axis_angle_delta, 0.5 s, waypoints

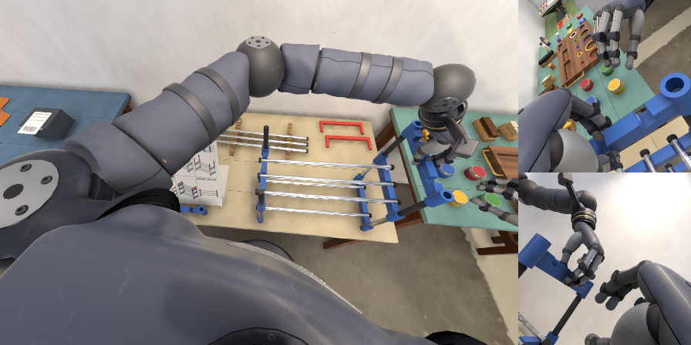R 478 -394 323, 40 77 -50, 23 44 87, 36, tips 15 21 124, 24 72 126, 6 72 125, -10 40 66, -21 40 60. L 497 -245 342, 0 -2 -100, -34 94 -2, 12, tips 15 -33 124, 23 -61 125, 6 -61 125, -10 -43 56, -22 -42 51. Base. Head 25 63. Camera 107 26 749, 41 19 -89, 42 -91 0

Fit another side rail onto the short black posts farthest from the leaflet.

right position: 0.1 0.0 0.1; rotation: -0.56 0.51 0.66 0.5; gripper: 3.6; thumb: 0.0 0.0 0.0; index: 0.0 0.0 0.0; middle: -0.1 0.0 0.0; ring: 0.0 0.0 0.0; little: 0.1 0.0 -0.1
left position: 0.0 0.0 -0.6; gripper: 0.1; thumb: 0.3 -2.5 -1.1; index: -0.2 1.3 -0.5; middle: -0.1 1.2 -0.6; ring: 0.0 0.0 0.0; little: 0.0 0.0 0.0
base: 0.0 0.0 0.0
